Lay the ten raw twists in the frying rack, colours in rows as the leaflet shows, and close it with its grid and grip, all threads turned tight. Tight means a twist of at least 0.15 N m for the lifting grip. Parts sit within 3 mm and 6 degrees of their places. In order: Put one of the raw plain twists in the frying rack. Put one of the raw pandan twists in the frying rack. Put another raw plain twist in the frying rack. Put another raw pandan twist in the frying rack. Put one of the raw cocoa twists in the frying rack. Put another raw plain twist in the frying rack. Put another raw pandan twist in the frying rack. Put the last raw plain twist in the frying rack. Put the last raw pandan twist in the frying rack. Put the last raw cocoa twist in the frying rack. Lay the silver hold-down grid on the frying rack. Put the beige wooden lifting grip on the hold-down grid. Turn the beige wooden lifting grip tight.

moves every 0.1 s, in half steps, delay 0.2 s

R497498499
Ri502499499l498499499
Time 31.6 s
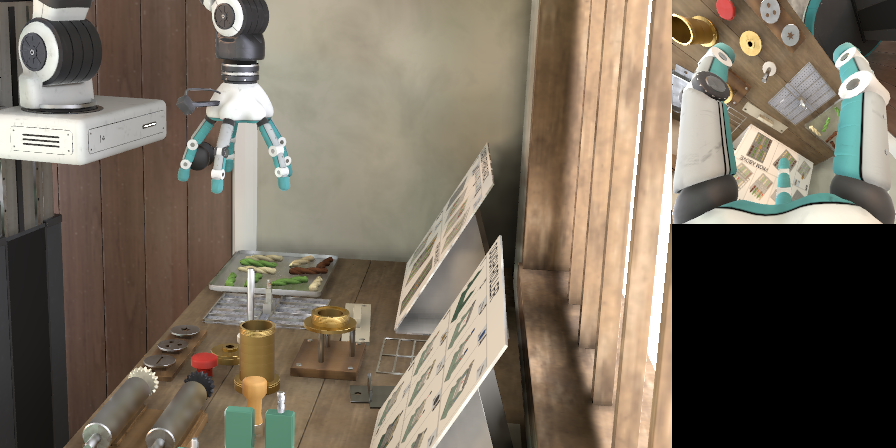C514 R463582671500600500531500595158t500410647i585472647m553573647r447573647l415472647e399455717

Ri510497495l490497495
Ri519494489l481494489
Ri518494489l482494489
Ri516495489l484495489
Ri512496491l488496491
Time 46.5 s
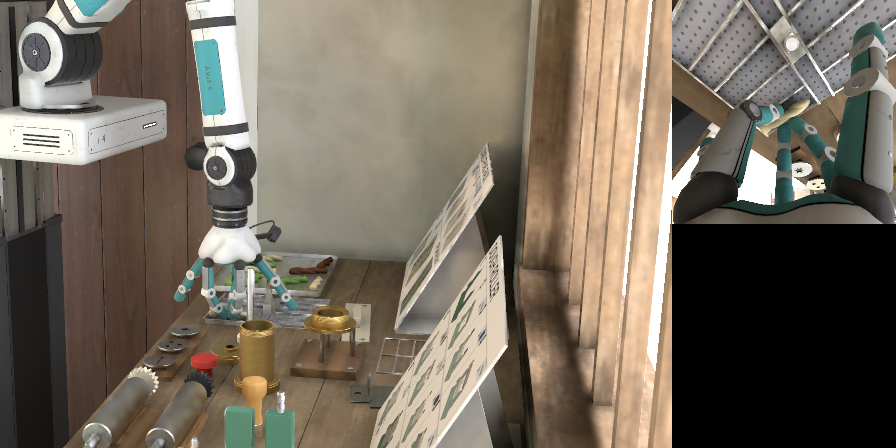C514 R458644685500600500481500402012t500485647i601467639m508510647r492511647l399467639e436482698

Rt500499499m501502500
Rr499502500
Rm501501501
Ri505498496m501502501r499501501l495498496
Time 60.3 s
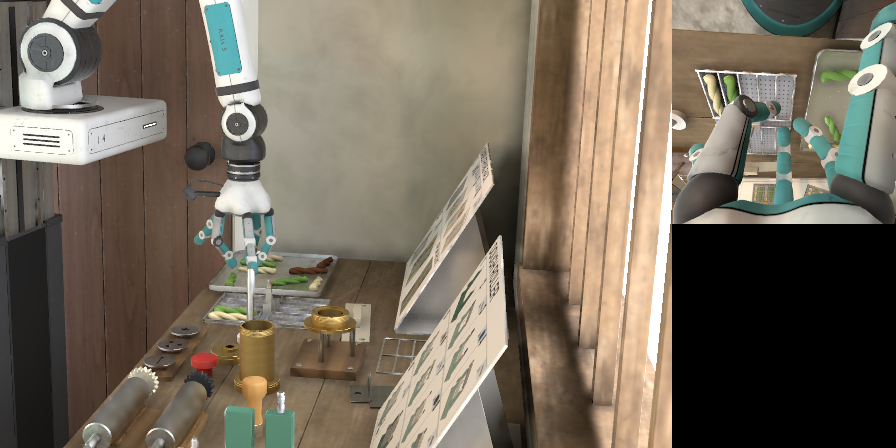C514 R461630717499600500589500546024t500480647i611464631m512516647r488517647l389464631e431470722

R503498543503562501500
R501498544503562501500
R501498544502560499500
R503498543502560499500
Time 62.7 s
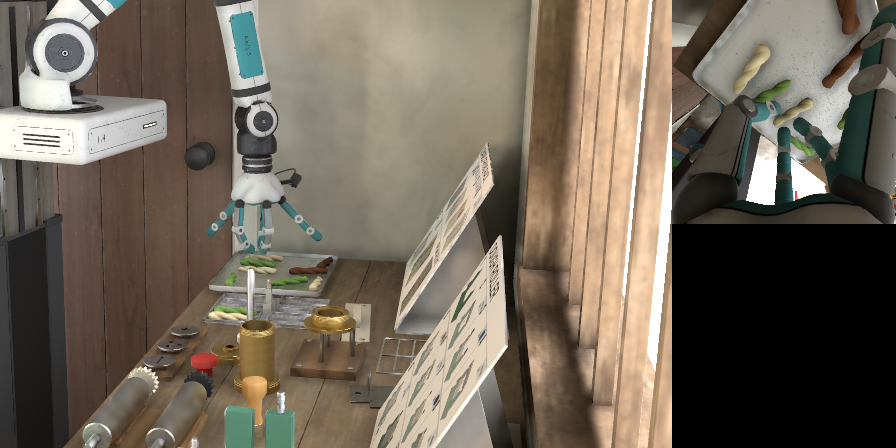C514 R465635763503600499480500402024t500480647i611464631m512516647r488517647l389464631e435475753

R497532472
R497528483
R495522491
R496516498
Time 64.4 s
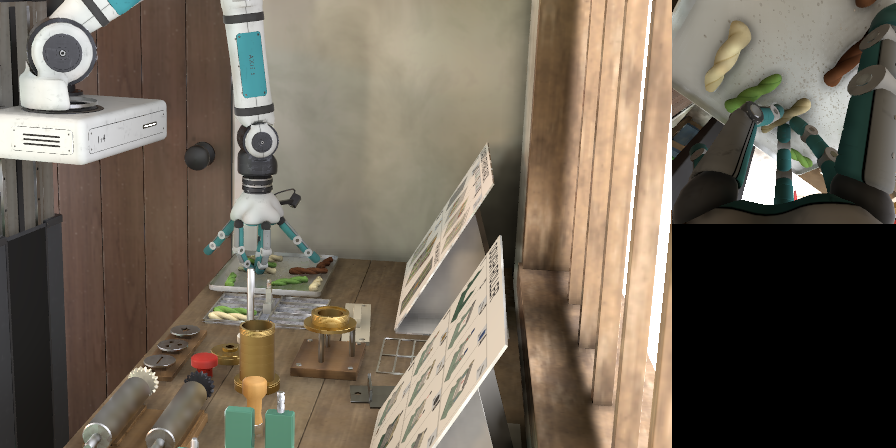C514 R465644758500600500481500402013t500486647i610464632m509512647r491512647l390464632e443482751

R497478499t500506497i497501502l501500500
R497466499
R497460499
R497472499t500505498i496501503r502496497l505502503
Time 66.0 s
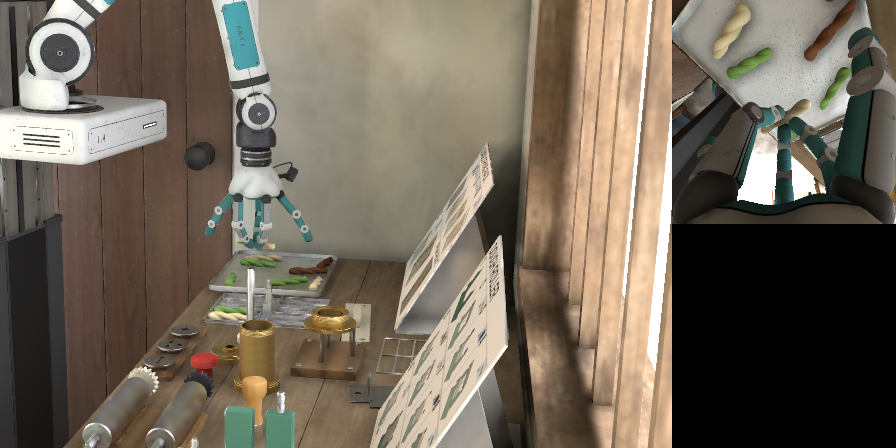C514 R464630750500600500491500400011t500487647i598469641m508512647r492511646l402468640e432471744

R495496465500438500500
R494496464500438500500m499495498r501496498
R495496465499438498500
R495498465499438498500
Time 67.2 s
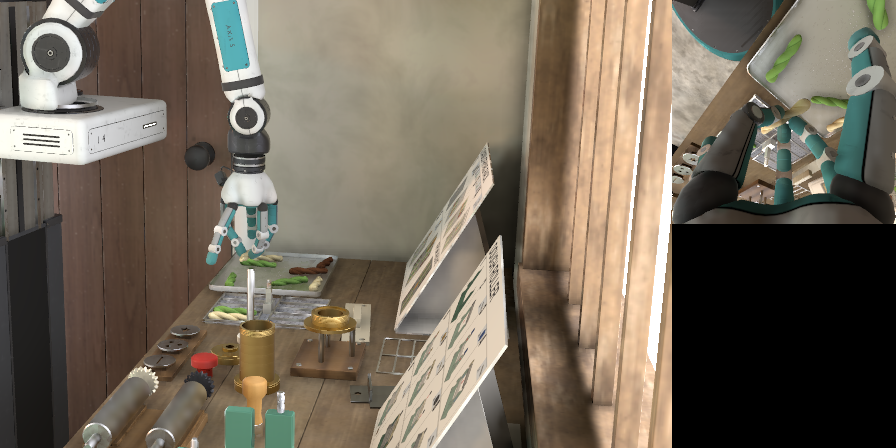C514 R462629728500600500597500476011t500487647i598469640m508511647r492511646l402468640e432469730

R495498465499438498500
R495498465498438501500
R495500465498436501500
R492500465500436500500
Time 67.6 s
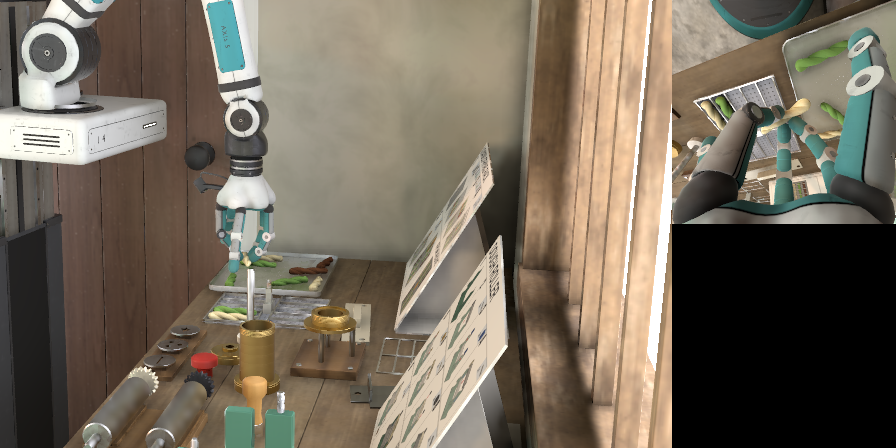C514 R462629720500600500597500523011t500487647i598469640m508511647r492511646l402468640e431469725

R492498465500438500500
R495498465500438500500t500506497r500497499
R495498465500438500500
R495498465499438498500
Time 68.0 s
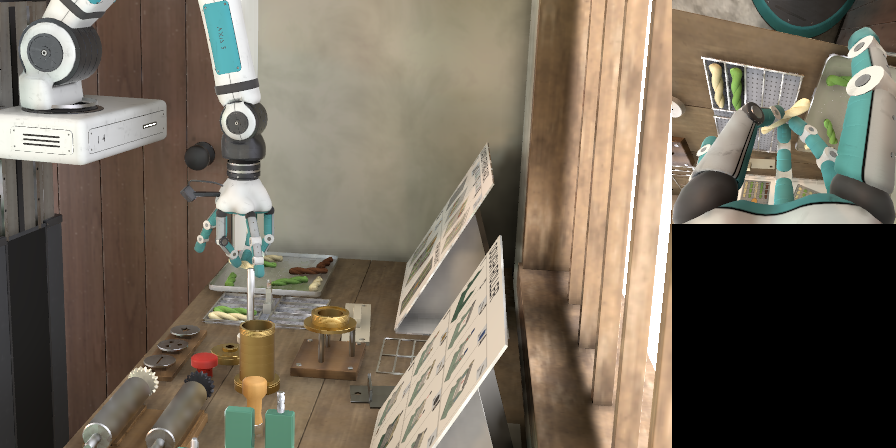C514 R461629713500600500575500566011t500487647i598469640m508511647r492511646l402468640e431469720

R495498465499440498500
R493498466500444500500
R494498468498456501500
R496498474498468501500
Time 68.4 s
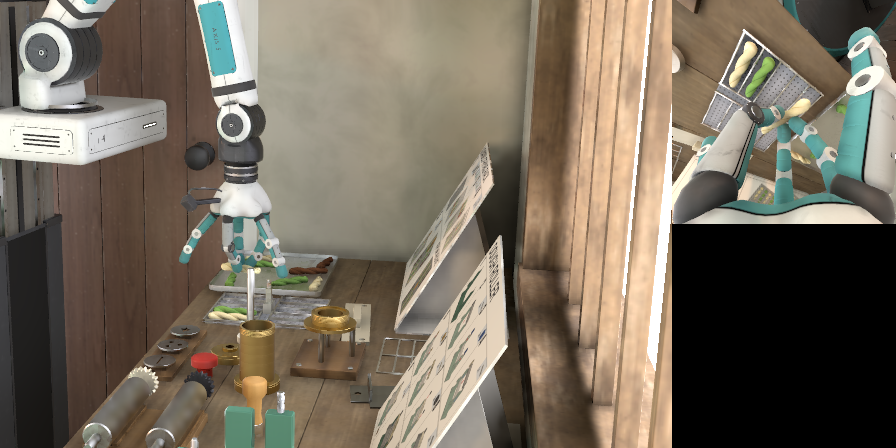C514 R461629705500600500537500593011t500488647i598469640m508511647r492511646l402468640e430470716

R498498485500484500500
hold
hold
hold
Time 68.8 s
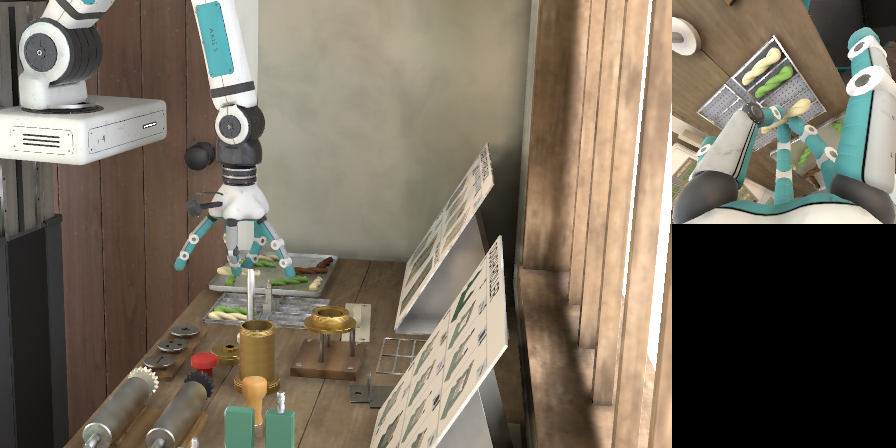C514 R460629701500600500518500598011t500488647i598469641m508511647r492511646l402468640e429470713

R497518499
R497538499500498500500
R499548498
R499546498
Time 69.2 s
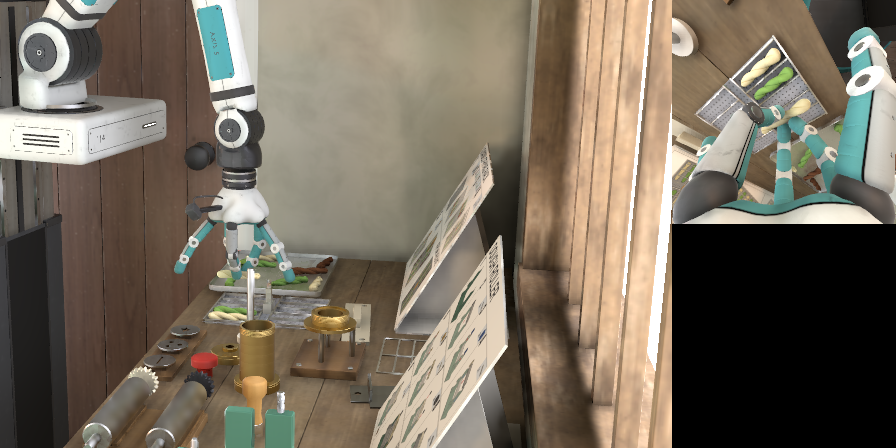C514 R460632701500600500518500598011t500488647i598469640m508511647r492511646l402468640e430471712

R496538498
R494528499
R497518499
R500512500t500505497m499497498r500497499
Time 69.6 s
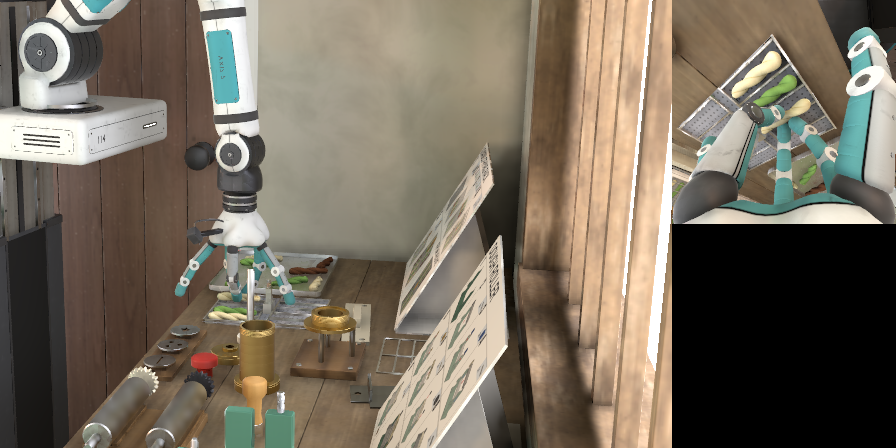C514 R460641701499600500517500598011t500488647i598469640m508511647r492511646l402468640e438479709

Rt500502499m500499499r500499499
R497500499t500499500m501500500r500501500
Rm501500500
Rt500499500m501501500r499501500
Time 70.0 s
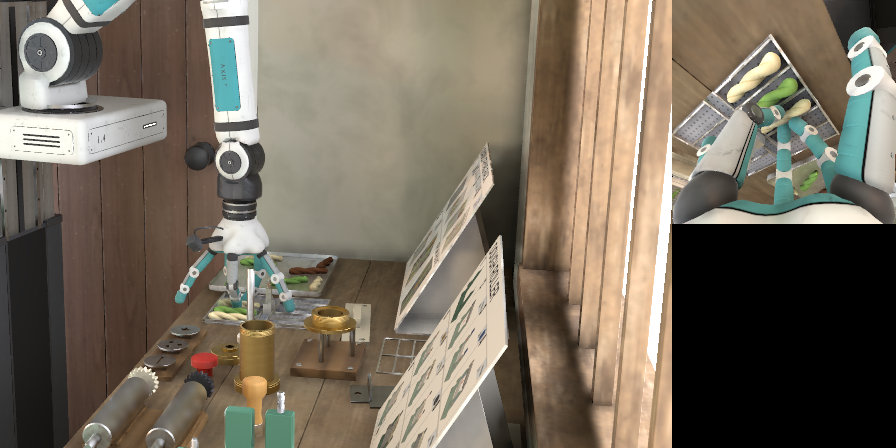C514 R460644701500600500518500598012t500487647i598469640m509512647r492512646l402468640e440482708

Rt500498500
Rt500497500m502502500r497502500
Rt500497500
Ri503499498m501501500r499501500l497499498
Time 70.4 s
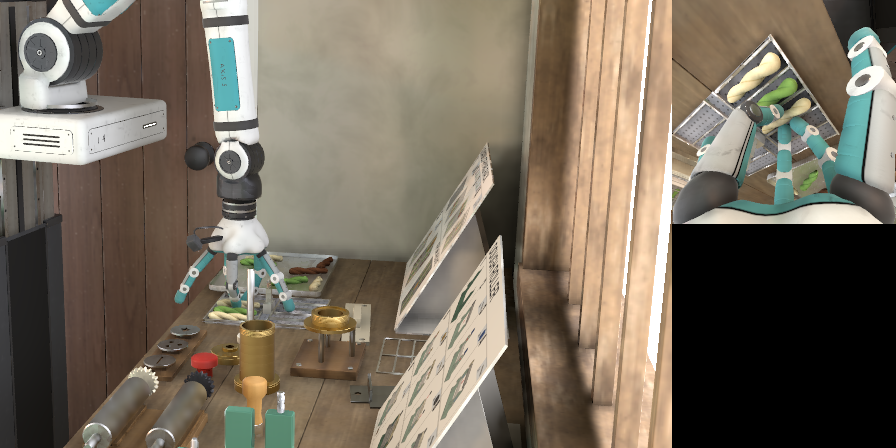C514 R460644701500600500518500598015t500485647i598469640m509513647r491513647l402468640e440481708

Rr501499500
Rr501499500
R497492499
R497486499i506498496m499500500l494498496
Ri508497494m499499500l492497494
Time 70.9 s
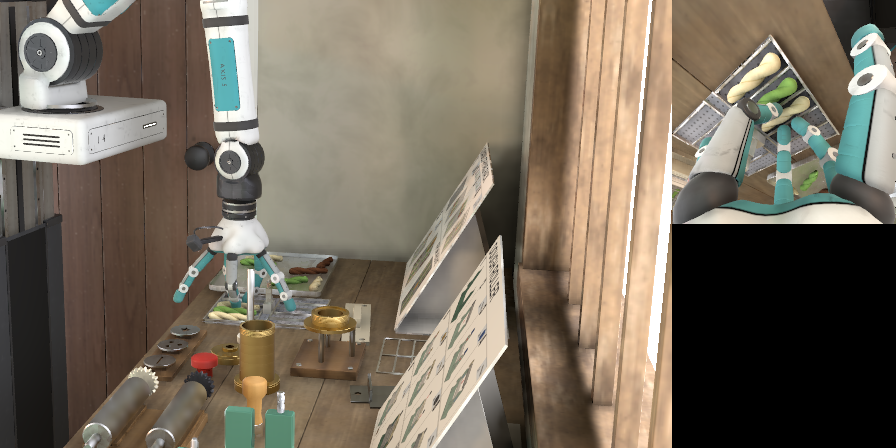C514 R460644701500600500518500598018t500483647i600468639m511514647r490514647l399467639e440482708

Ri509497493l491497494
Ri507497494l493498494
R500498500i505498496
R498494501i503499497
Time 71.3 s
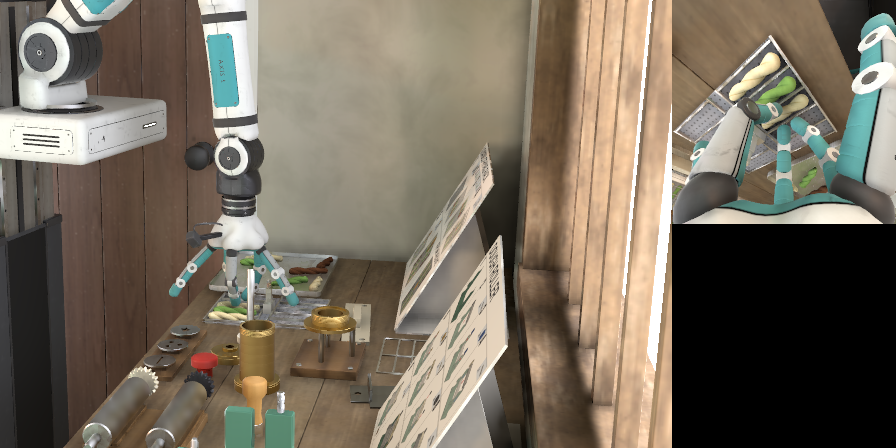C514 R460642701500600500518500598018t500483647i607465634m510514647r490514647l392465633e439480709

R499478506
R498462513
R498456527i501500499l499500499
R499458545500502500500t500499500m501501500r499501500
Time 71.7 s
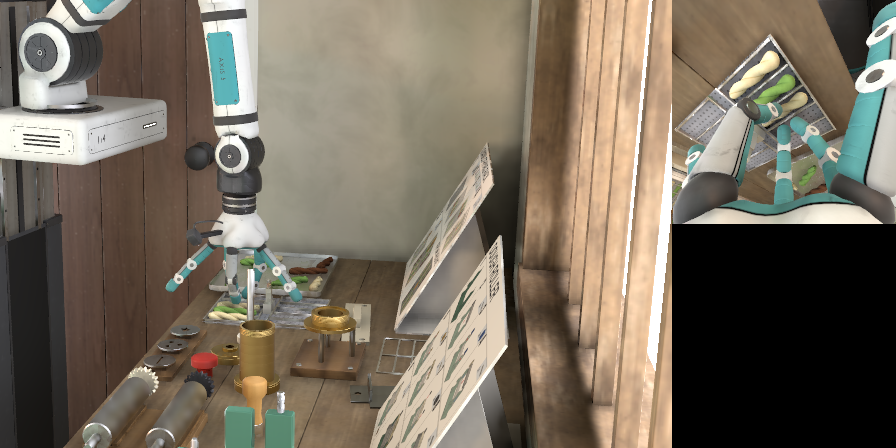C514 R460640701500600500518500598017t500483647i612464630m510513647r490514647l388464630e438478710

R502466569500504500500t500497500m502503500r498503500
R503474589502504499500
R504486606502504499500
R504494613500504500500m501501500
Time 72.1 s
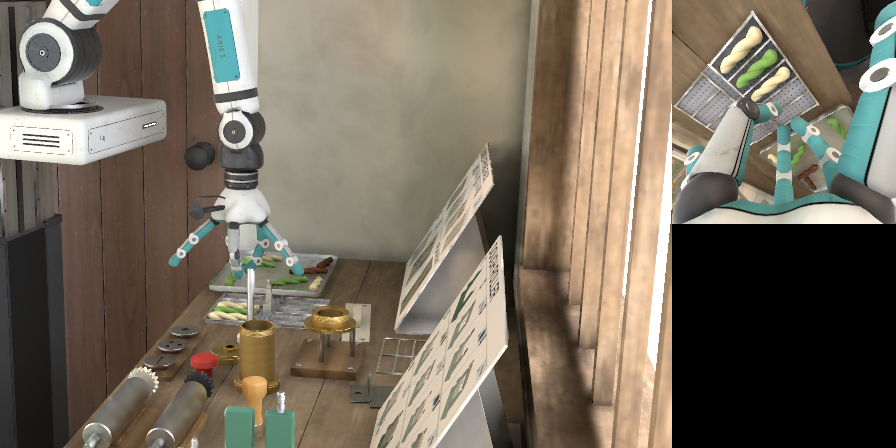C514 R461632711500600500519500598019t500482647i612464629m510514647r490514646l387464629e433471719

R503498616500504500500
R503498616502506499500
R502502614
R502508609503504501500
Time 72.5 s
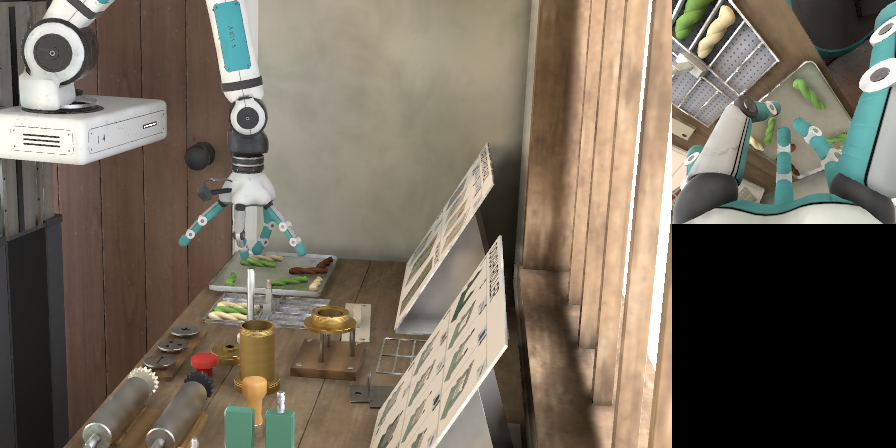C514 R462630736500600499522501597024t500480647i613464629m512516647r488516647l387464629e432469735

R502512588503506501500
R502516560
R500520535503502501500
R501522521502502499500
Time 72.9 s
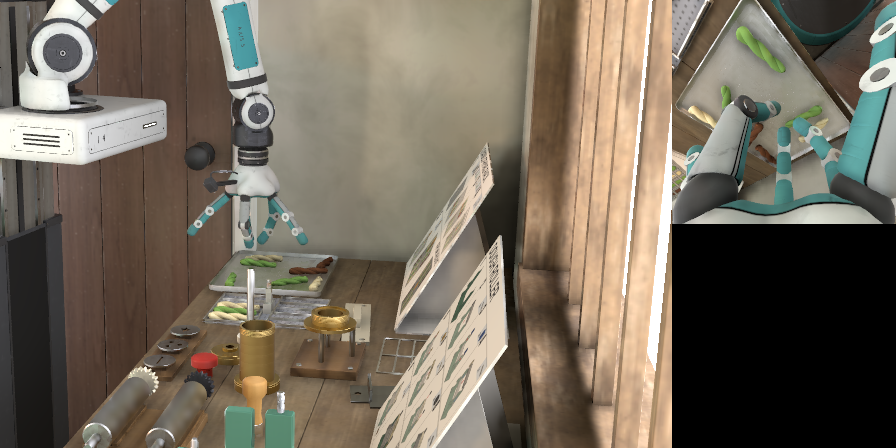C514 R463631759500600499526501597024t500480647i613464629m512516647r488516647l387464629e432472750

R499514510502502499500
hold
hold
hold
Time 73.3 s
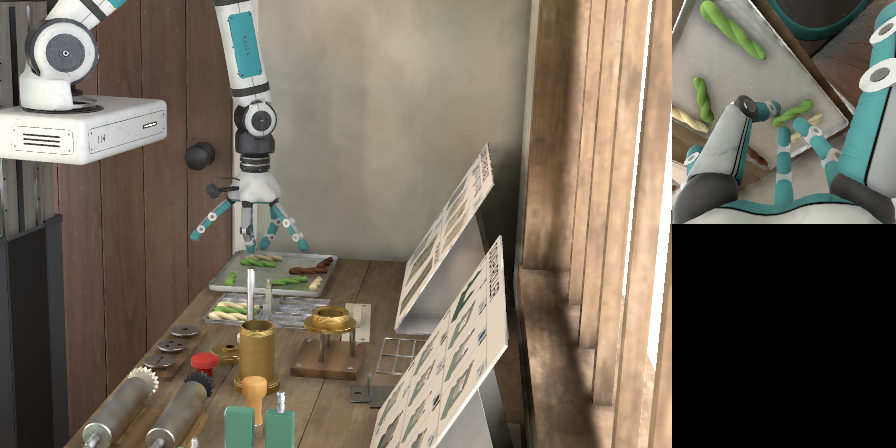C514 R463636765500600500528500596024t500480647i613464629m512516647r488516647l387464629e435475754

hold
R503512512
R509526525500502500500
R507532524
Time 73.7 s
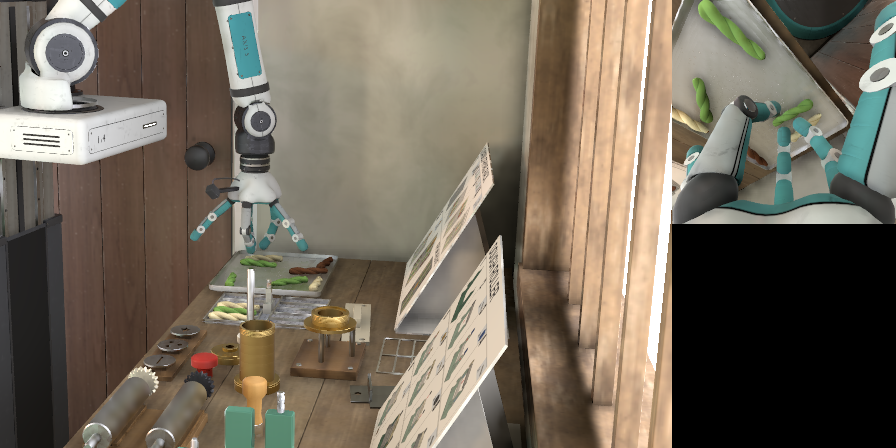C514 R463636765500600500528500596024t500480647i613464629m512516647r488516647l387464629e435475754

R502530515
R499522506
R498514501
R497506499
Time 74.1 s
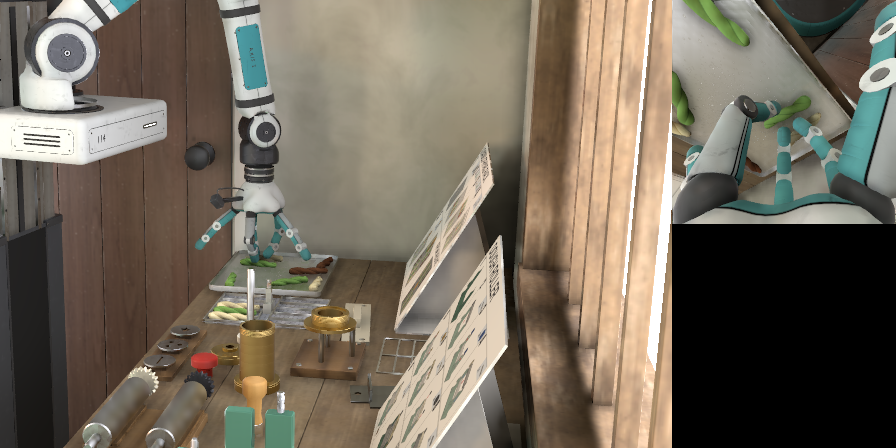C514 R465642770500600500529500596024t500480647i613464629m512516647r488516647l387464629e439481759

hold
hold
Rt500503500m499498500r501499500
Rt500506500m497496500r503496500
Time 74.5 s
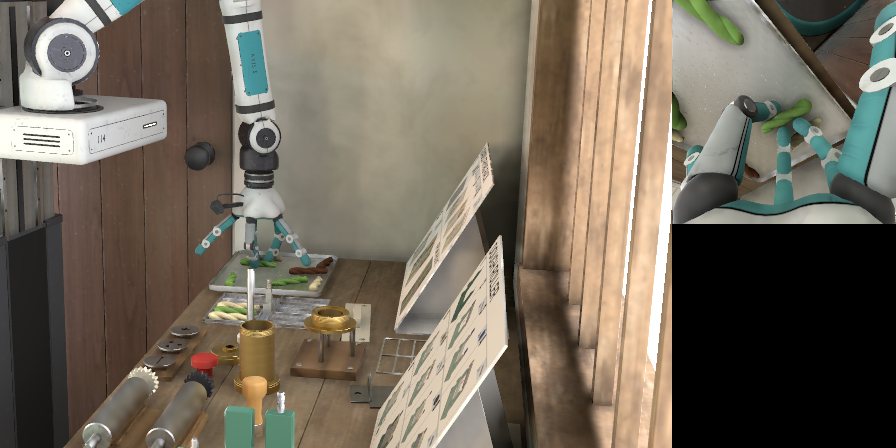C514 R465644770500600500529500596024t500480647i613464629m512516647r488516647l387464629e441483759

Rt500506500m497496500
Rt500506500m497495500r503496500
Rm496495500r503496500
Rt500501499m499499499r502497500
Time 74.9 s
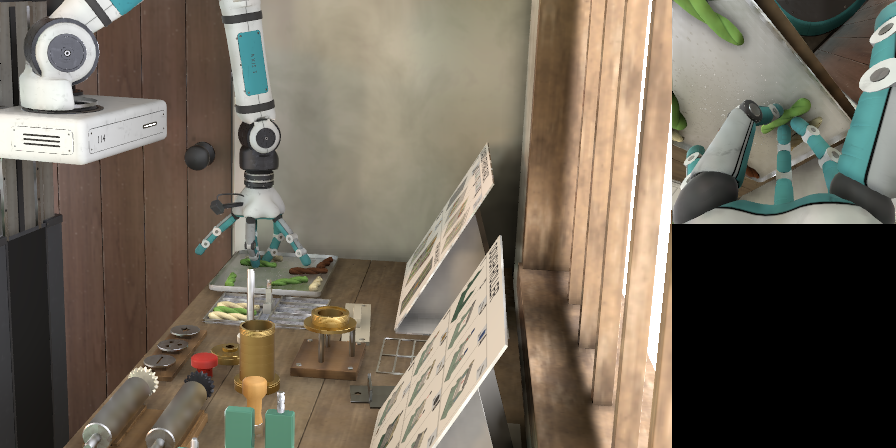C514 R465644770500600500529500596016t500485647i613464629m510513647r490513647l387464629e441483759

Rt500505497i499500501m497496497r502497498l501500502
Rt500507496i497501503m497496496r502497497l503501503
R499498498i495501504r502497497l506501505
R499490498t500507497i494502505m498496498l506502505
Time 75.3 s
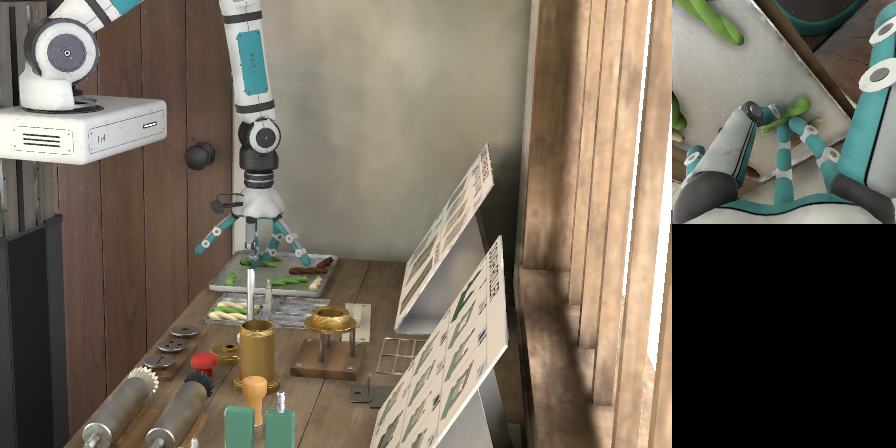C514 R464644770500600500529500596012t500486647i612464629m508512647r492512647l387464629e440483759

R497478499i494502505r502496498l506502505
R497466499i495502504l506502505
R499460498i495502504l506502505
R497472499t500505497i495502504l506502504
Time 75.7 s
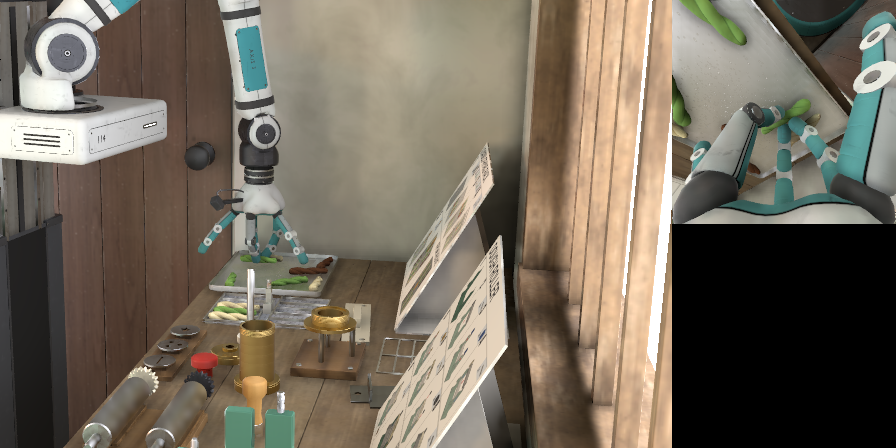C514 R464641770500600500529500596011t500488647i606466635m508512647r492512646l394466635e439481759

R497490499i495502504m499495498
hold
Ri497501502l502500501
R498494497
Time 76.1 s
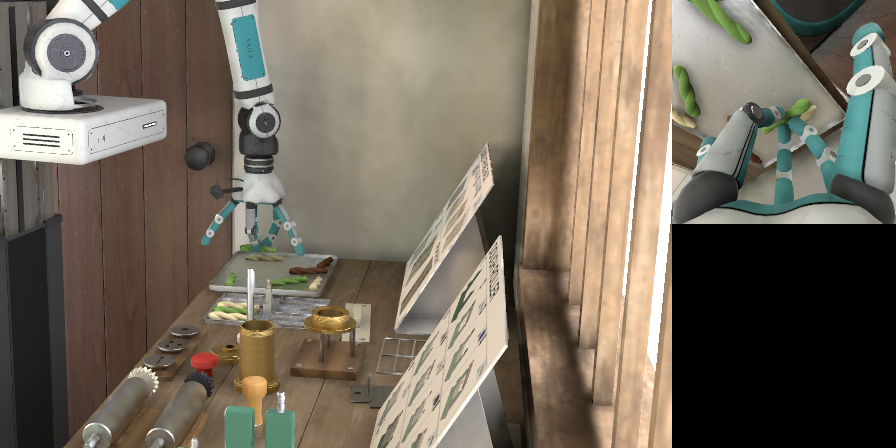C514 R464637770500600500529500596011t500488647i600468639m508512647r492512646l401468640e436477757

R497478488
R496462479
R496464460
R494472438
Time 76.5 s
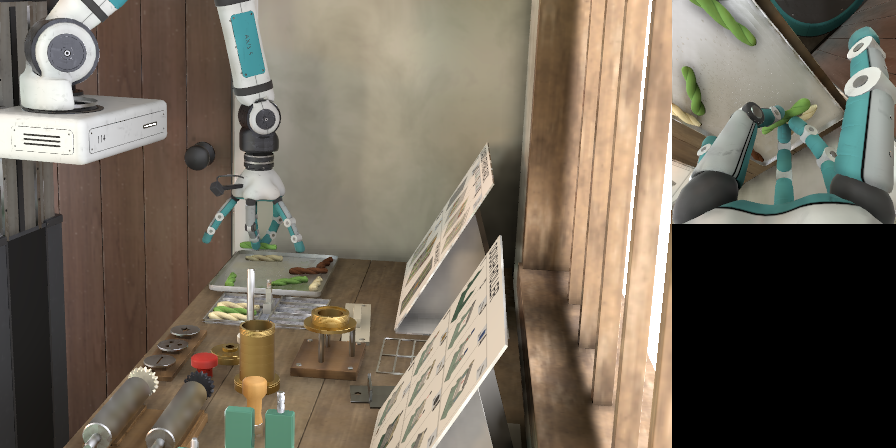C514 R464634768500600500529500596011t500488647i598468641m508511647r492512646l402468640e434476756

R493484413500498500500
R491492390500494500500
R491496379500494500500
R493498378499494498500
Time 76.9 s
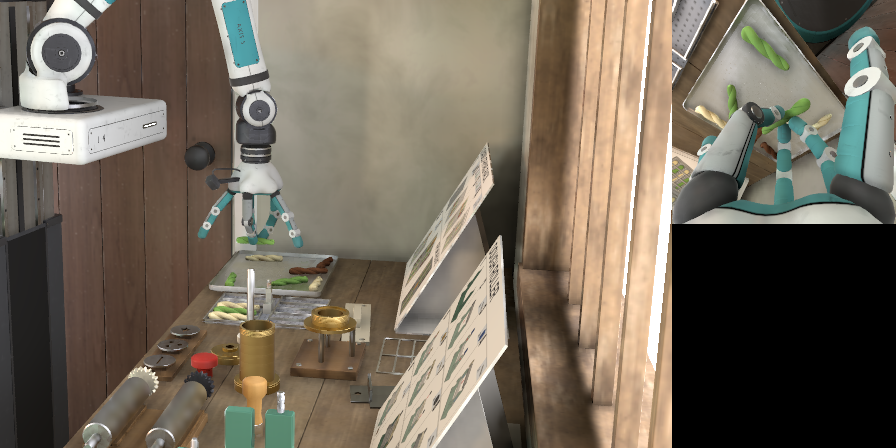C514 R464629753500600500527500596011t500488647i598468641m508511647r492512646l402468640e431470747

R490498377497494499500
R490498381498494501500
R492500399498494501500
R492500418497494499500
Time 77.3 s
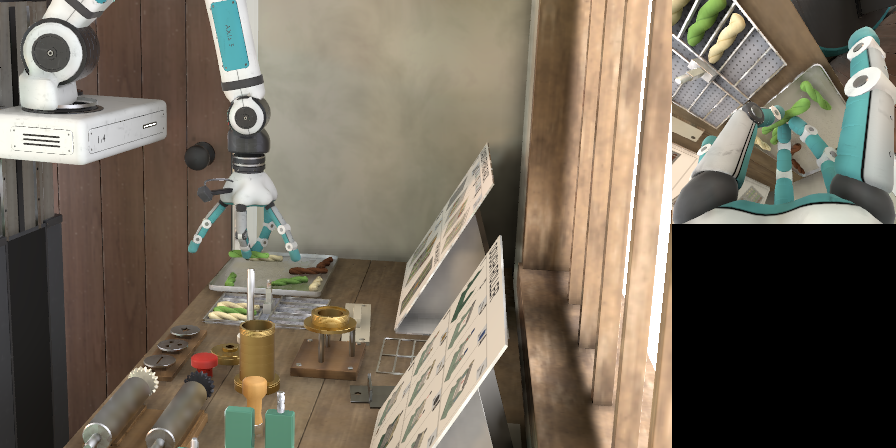C514 R462629726500600501523499597011t500488647i598468641m508511647r492512646l402468640e431469730

R494498440497494499500
R496498460
R497500480
hold
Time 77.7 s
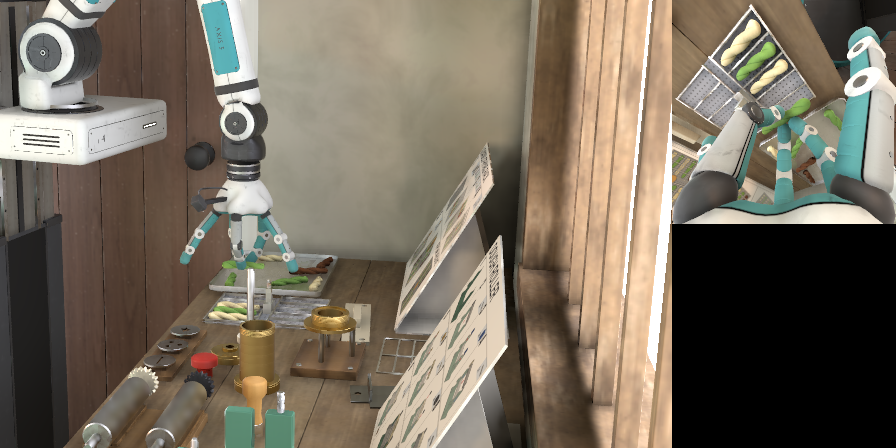C514 R461629710500600500519500598011t500488647i598468641m508511647r492512646l402468640e430469718

hold
hold
R499518498
R499536498
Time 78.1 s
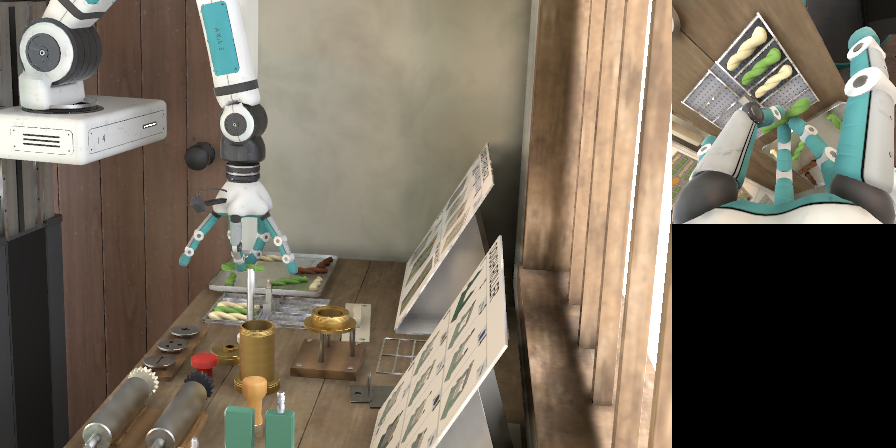C514 R461629708500600500519500598011t500488647i598468641m508511647r492512646l402468640e430470717

R499546498500502500500
R497544499
R496538500m498496498r501495498
R497528499
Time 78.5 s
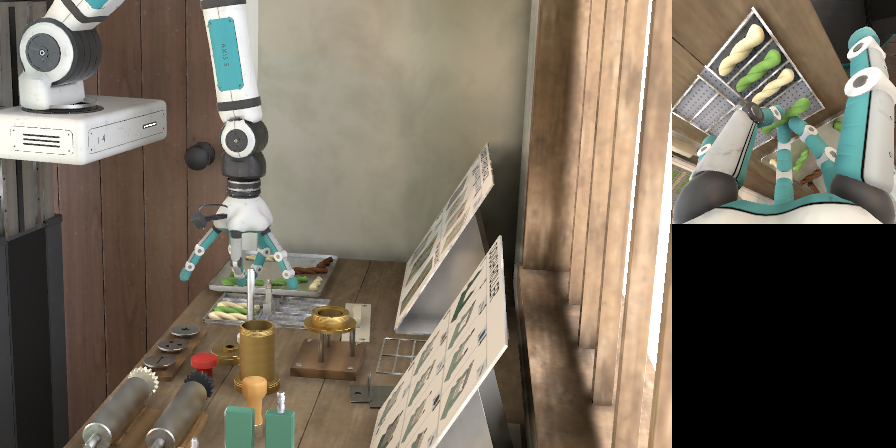C514 R462637708500600500519500598011t500488647i598468641m508511647r492512646l402468640e436475715

R499518498
R497512499t500504498m499497499r501497499
R497506499t500501500m500499500r500499500
Rt500499500m501500500r500501500
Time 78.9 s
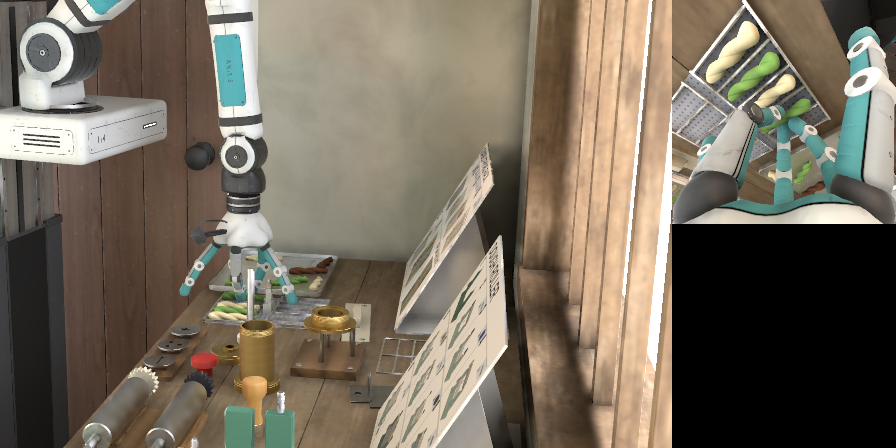C514 R461643708500600500519500598011t500487647i598468641m508511647r492511646l402468640e441480714

Rm501501500
Rr499501499
Rt500499500m501501500
Rt500497500m502502500r498502500
